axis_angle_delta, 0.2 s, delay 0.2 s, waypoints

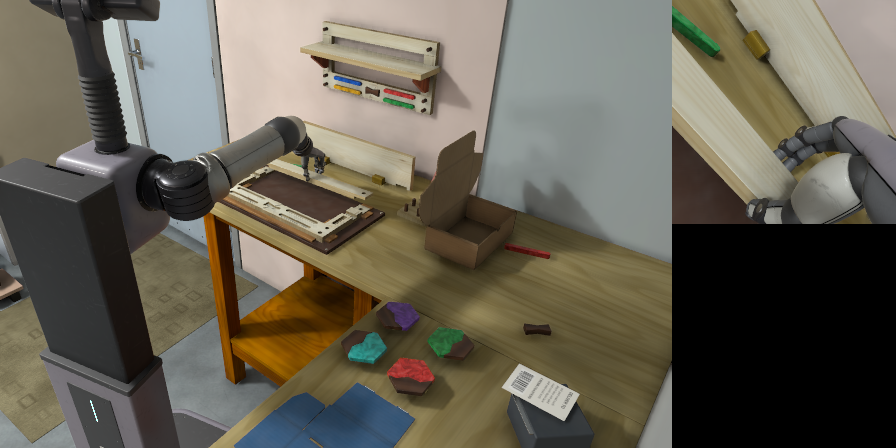R 689 -134 946, -1 -5 -100, 97 -26 0, 34, tips 13 15 105, 20 62 105, 6 61 105, -8 37 47. Base. Camera -695 -841 1728, 77 35 -53, 42 -91 1

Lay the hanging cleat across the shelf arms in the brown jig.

position: -0.1 0.0 -0.4; rotation: 0.11 0.11 0.99 0.5; gripper: 1.9; thumb: 0.1 2.6 -0.7; index: -0.1 -1.3 -0.3; middle: -0.1 -1.3 -0.4; ring: 0.0 -0.1 0.1
base: -0.1 0.1 0.0
